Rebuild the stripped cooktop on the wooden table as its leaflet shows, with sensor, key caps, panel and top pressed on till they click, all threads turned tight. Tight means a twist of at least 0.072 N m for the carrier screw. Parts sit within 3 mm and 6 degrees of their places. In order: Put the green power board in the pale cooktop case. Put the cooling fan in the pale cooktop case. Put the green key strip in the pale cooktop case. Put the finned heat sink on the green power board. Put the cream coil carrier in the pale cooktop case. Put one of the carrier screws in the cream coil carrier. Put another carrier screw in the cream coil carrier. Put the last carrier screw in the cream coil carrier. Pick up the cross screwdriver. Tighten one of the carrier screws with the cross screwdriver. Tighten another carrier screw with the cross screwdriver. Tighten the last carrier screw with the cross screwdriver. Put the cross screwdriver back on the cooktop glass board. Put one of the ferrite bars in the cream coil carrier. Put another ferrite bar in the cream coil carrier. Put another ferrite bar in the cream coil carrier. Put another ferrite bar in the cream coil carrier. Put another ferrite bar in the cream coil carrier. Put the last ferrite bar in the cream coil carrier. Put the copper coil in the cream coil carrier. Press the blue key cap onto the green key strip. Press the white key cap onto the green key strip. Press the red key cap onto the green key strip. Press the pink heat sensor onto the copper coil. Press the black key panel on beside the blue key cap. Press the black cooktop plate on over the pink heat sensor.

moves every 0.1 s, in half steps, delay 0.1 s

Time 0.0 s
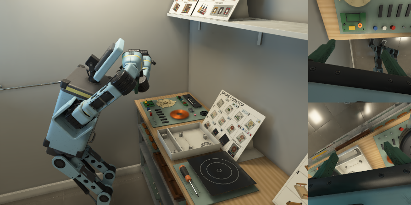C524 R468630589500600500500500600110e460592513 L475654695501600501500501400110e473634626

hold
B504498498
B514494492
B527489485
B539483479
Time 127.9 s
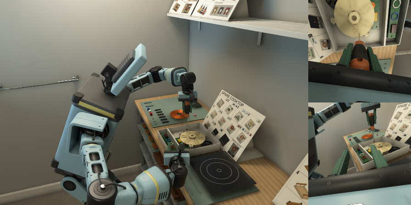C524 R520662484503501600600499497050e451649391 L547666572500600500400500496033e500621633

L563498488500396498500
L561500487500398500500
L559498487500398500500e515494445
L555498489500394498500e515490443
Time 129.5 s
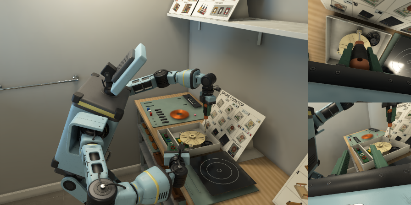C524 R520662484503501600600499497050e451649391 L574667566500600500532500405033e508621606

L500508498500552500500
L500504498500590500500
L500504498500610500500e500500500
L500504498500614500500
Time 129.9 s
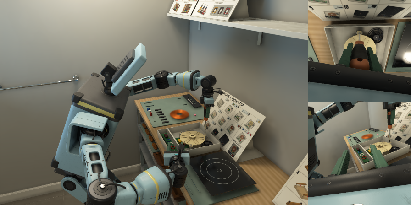C524 R520662484503501600600499497050e451649391 L574669566500600500494500400033e509623606

L500504498500616500500
L498504498500616500500
L498504500500618500500e500502504
L498504500500618500500
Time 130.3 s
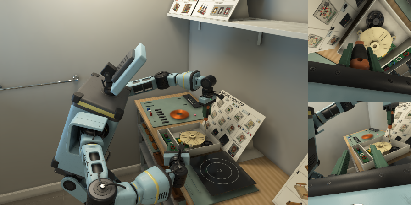C524 R520662484503501600600499497050e451649391 L574669566500600500419500441033e509624606

L498504500502616500500
L498504500502616500500
L500504502500616500500e500498502
L500502502500616498500
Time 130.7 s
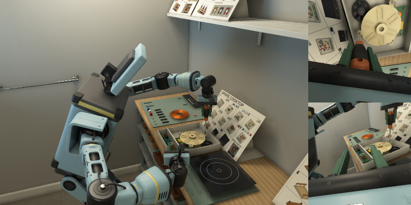C524 R520662484503501600600499497050e451649391 L573669565500600500403500526033e509625607

L500502502500616498500
L500502502500610498500
L502494502500558498500
L502486500500490498500
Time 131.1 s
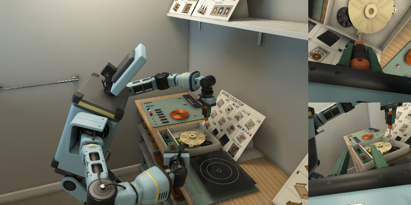C524 R520662484503501600600499497050e451649391 L573669566499600500458500591033e509625608

L502486498500436498500e498484496
L500494498500404500500
L502498498500390500500
L502504498500388502500
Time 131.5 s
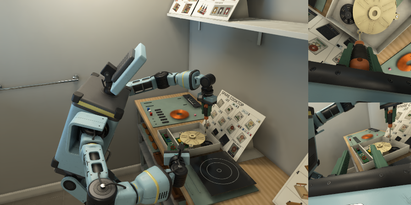C524 R520661484503501600600499497050e451649392 L573667566500600500427500569033e509623607

L502500498500388500500e500492494
L502498500500388500500
L502498502500386500500
L502500502500386500500e498494500
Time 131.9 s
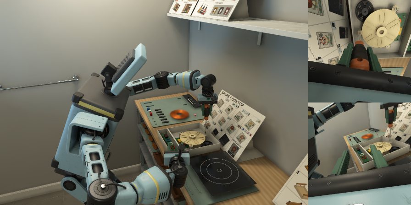C524 R520662484503501600600499497050e451649392 L574668565500600500401500489033e509623606

L502500502500388500500
L500498502500388500500
L500500502500386500500e500496500
L500500502500388500500
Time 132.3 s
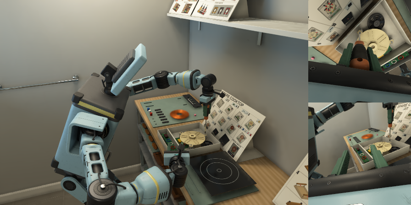C524 R520662484503501600600499497050e451649391 L574667566500600501444501417033e509622606

Re500500500 L500498502498386500500e498492502
L500500502498386500500
L500500504500386500500
Re500500500 L498500502500386500500e498490502
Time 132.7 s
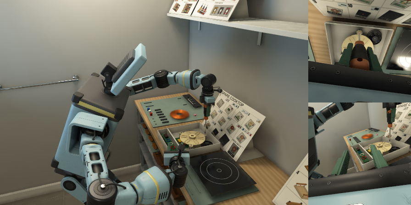C524 R520662484503501600600499497050e451649392 L574668566500600500527500404033e508621606

L498500502500386500500
L498498502500386500500
L498500500500386500500e496492502
L498500500500388500500
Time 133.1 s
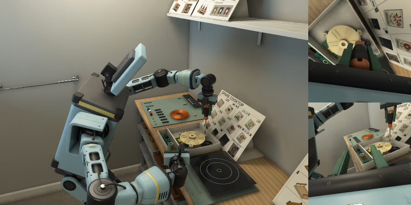C524 R520662484503501600600499497050e451649391 L573668567500600500591500459033e508620607

L498498498500386500500
L498500500500392500500e498492500
L498500500500430500500
L498498500500474500500
